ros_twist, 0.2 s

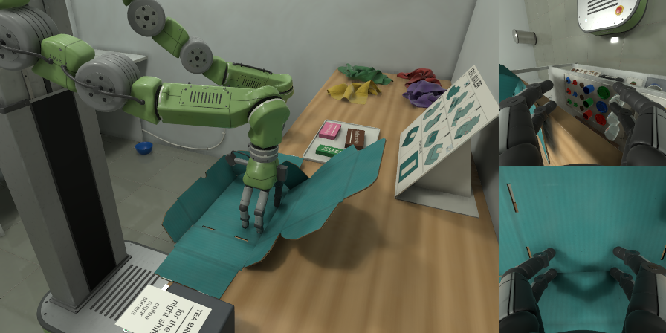R 572 -32 817, 0 0 -100, 3 100 0, 86, tips 18 -48 147, 18 54 146, -18 52 146, -18 -52 146. L 441 303 767, -2 -67 -74, 2 74 -67, 89, tips 19 53 146, 18 -52 146, -18 -51 147, -18 53 147. Base. Camera 782 -632 1317, -32 80 -51, 92 38 2

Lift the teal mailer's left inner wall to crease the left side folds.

right_twist: {linear: {x: 0.000, y: 0.002, z: 0.000}, angular: {x: 0.00, y: 0.00, z: 0.00}}
right_gripper: {position: 0.085}
right_thumb: {thumb_x: 0.000, thumb_y: 0.000, thumb_z: 0.000}
right_index: {index_x: 0.000, index_y: -0.005, index_z: 0.000}
right_middle: {middle_x: 0.000, middle_y: -0.005, middle_z: 0.000}
right_ring: {ring_x: 0.000, ring_y: 0.009, ring_z: -0.001}
left_twist: {linear: {x: 0.000, y: -0.035, z: 0.137}, angular: {x: 0.08, y: 0.01, z: 0.01}}
left_gripper: {position: 0.090}
left_thumb: {thumb_x: 0.000, thumb_y: 0.000, thumb_z: 0.000}
left_index: {index_x: 0.000, index_y: 0.000, index_z: 0.000}
left_middle: {middle_x: 0.000, middle_y: 0.000, middle_z: 0.000}
left_ring: {ring_x: 0.000, ring_y: 0.000, ring_z: 0.000}
cmd_vel: {linear: {x: 0.000, y: 0.000}, angular: {z: 0.00}}
